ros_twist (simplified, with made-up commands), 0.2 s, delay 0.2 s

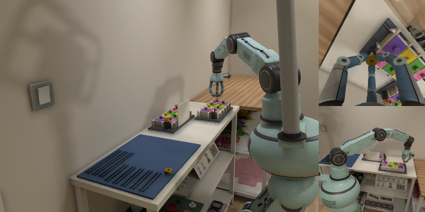R 395 -548 103, -1 0 -100, -19 98 0, 23, tips 0 -19 146, 17 10 146, -17 9 146. Base. Camera -110 1157 537, 47 -84 -28, -88 -48 -4

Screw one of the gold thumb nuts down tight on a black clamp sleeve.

twist: {linear: {x: 0.002, y: 0.004, z: -0.021}, angular: {x: 0.00, y: 0.00, z: 0.00}}
gripper: {position: 0.008}
thumb: {thumb_x: 0.000, thumb_y: 0.000, thumb_z: 0.000}
index: {index_x: 0.000, index_y: 0.000, index_z: 0.000}
middle: {middle_x: 0.000, middle_y: 0.000, middle_z: 0.000}
cmd_vel: {linear: {x: 0.000, y: 0.000}, angular: {z: 0.00}}
